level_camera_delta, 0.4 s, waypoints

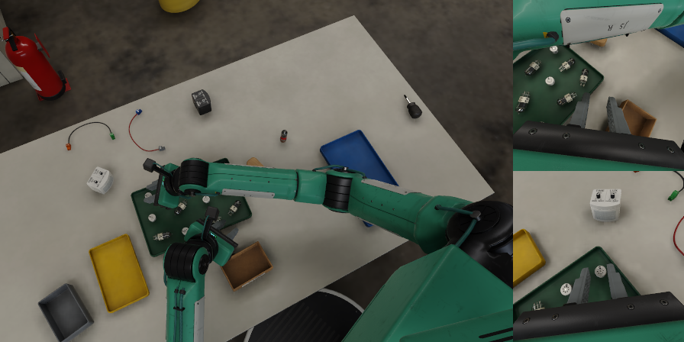R -266 1023 365, -68 73 4, 7 1 100, 28. L -43 951 248, 36 77 53, 83 0 -56, 28. Camera 1067, 3 92 39, 100 -3 0

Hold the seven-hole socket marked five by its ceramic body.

R498528501500500500500 L500500500
